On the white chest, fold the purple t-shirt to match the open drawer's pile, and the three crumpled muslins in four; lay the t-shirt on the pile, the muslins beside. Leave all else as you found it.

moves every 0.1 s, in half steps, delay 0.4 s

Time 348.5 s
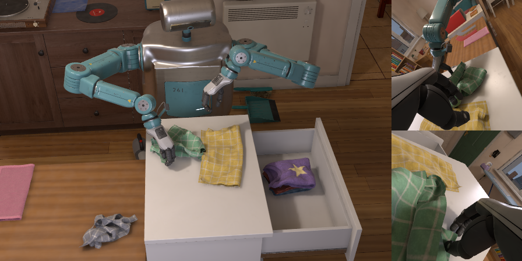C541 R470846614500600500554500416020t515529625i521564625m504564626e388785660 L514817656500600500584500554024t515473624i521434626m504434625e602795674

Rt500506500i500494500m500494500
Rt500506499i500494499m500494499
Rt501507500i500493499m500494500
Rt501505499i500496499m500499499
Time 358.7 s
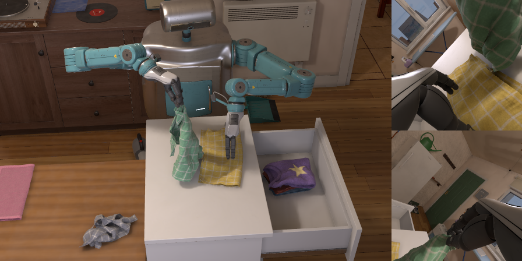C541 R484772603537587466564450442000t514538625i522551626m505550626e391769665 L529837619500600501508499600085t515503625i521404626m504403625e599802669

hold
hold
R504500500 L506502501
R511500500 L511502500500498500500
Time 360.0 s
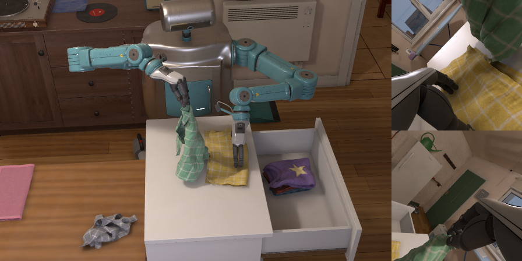C541 R489772604537587466564450442000t514538625i522551626m505550626e395768663 L535846618500600500500500600085t515503625i521403626m504403625e602806673

R526500501 L526500501500496500500
R525500502 L525500502501494498500
R523500502 L523500502
R520500500 L520500500500496500500
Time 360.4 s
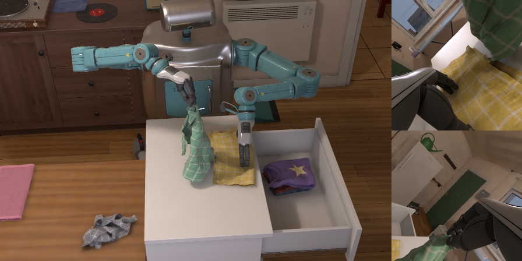C541 R494773604537587466564450442000t514538625i522551626m505550626e399766662 L540846618500600500497500600085t515503625i521403626m504403625e606806677

R513500499 L515500500
R508500501 Lm501500500
hold
hold
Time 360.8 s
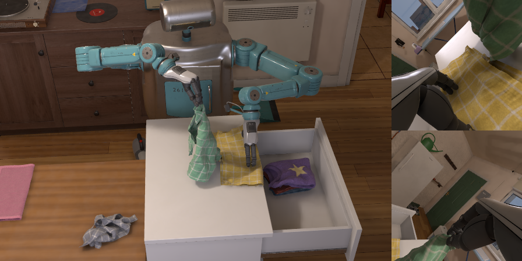C541 R500773604536587466564450442000t514538625i522551626m505550626e403765661 L546846618501600500494500600085t515503625i521403626m504403625e608806680

hold
hold
hold
hold
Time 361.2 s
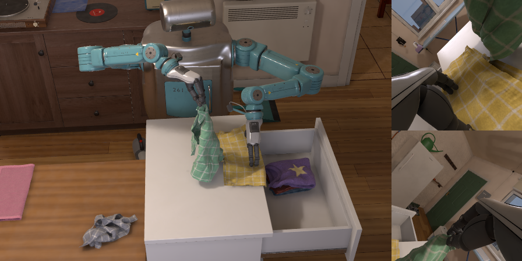C541 R502773604537587466564450442000t514538625i522551626m505550626e404765660 L548846618500600500492500600085t515503625i521403626m504403625e609806681

hold
hold
hold
hold
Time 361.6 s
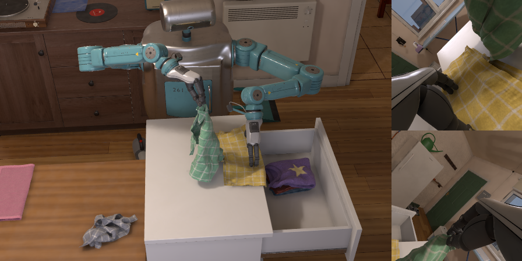C541 R502772604537587466564450442000t514538625i522551626m505550626e404765660 L548846618500600500492500600085t515503625i521403626m504403625e609806681

hold
hold
hold
hold
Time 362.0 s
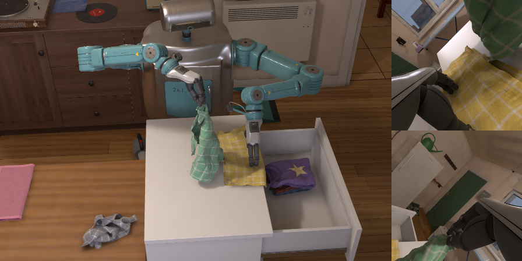C541 R502773604537587466564450442000t514538625i522551626m505550626e404765660 L548846618500600500492500600085t515503625i521403626m504403625e609806681

hold
hold
hold
hold
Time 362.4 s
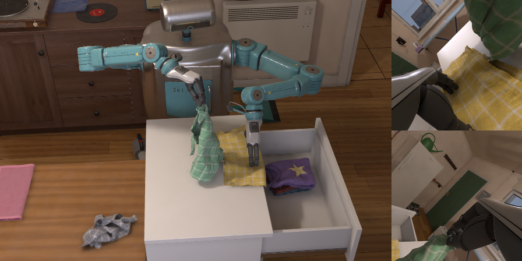C541 R502773604537587466564450442000t514538625i522551626m505550626e404765660 L548846618500600500492500600085t515503625i521403626m504403625e609806681

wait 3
R498500504502506501500 L502490501
R499500508505514504500e507476514 L501478503500502500500
R499498517506522507500 L502464505500504500500e505478504
R498498523508528508500 L505458509500508500500
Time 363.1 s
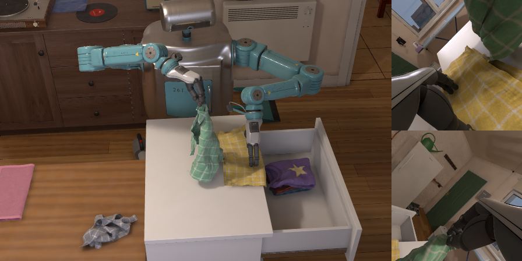C541 R502773604537587466564450442000t514538625i522551626m505550626e404765660 L548846618500600500492500600085t515503625i521403626m504403625e609806681

R496498529510530507500 L507456514500516500500
R493500530511532505500 L508458521500524500500
R492502534511532505500 L510460531500528500500
R492502538510530507500 L511462540502530501500
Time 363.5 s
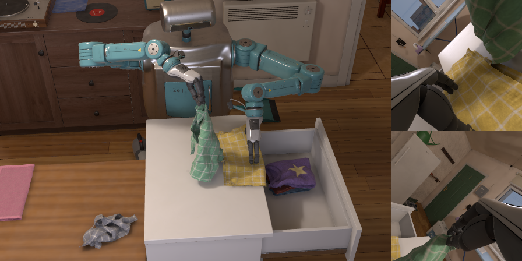C541 R502773606531588466560453435000t514538625i522551626m505550626e406761663 L548842619500600500494500600085t515503625i521403626m504403625e610804681

R492502542512530508500 L510464546502532501500
R492504542512530508500 L510468546500532500500
R490506542513530506500e526468529 L508472545500530500500
R489506539511530505500 L505474544503530499500
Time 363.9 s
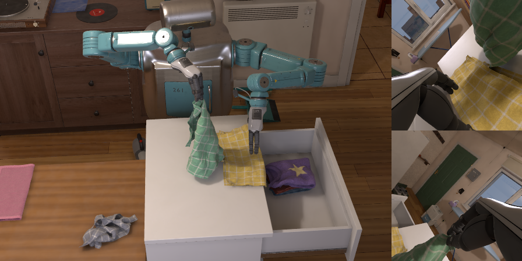C541 R500773611521592466547460421000t514538625i522551626m505550626e410754667 L550834622501600500506500600085t515503625i521403626m504403625e613801686

R492506538512528503500 L501476542505530498500
R493506536513528501500e523488508 L499478537509532495500
R492508534513526501500e521496498 L497480536510532493500
R492510534511526500500e520496500 L495482535510530493500
